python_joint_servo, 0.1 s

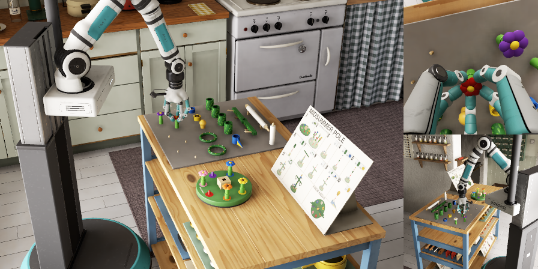R joints -33 37 122 0 21 -17, 420 235 864, 0 0 -100, 64 76 0, 27, tips 0 -22 145, 21 -8 145, 12 18 144, -12 17 145, -20 -6 145. Torso joints 752. Base. Camera 740 -1981 2073, -8 86 -50, 100 9 -1
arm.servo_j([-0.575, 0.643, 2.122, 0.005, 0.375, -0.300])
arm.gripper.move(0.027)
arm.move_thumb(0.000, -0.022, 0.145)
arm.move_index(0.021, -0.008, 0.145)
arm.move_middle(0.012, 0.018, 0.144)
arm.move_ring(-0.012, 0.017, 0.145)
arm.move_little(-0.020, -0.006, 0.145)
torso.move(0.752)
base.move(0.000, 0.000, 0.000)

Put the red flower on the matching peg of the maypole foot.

arm.servo_j([-0.573, 0.597, 2.137, 0.005, 0.406, -0.302])
arm.gripper.move(0.013)
arm.move_thumb(0.000, -0.005, 0.136)
arm.move_index(-0.002, 0.001, 0.131)
arm.move_middle(-0.001, -0.002, 0.131)
arm.move_ring(0.002, -0.003, 0.131)
arm.move_little(0.003, 0.000, 0.131)
